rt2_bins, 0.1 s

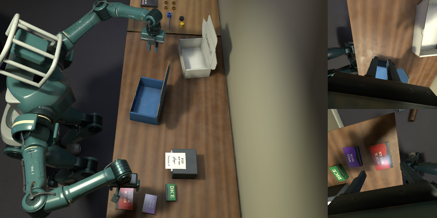R 414 -408 99, 0 0 -100, -100 3 0, 96. L 525 278 191, 1 0 -100, 98 -21 1, 25. Base. Camera 499 -802 1374, 6 52 -85, 100 -1 6

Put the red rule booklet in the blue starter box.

0 127 126 116 128 128 128 32 128 128 128 128 128 128 197 128 128 128
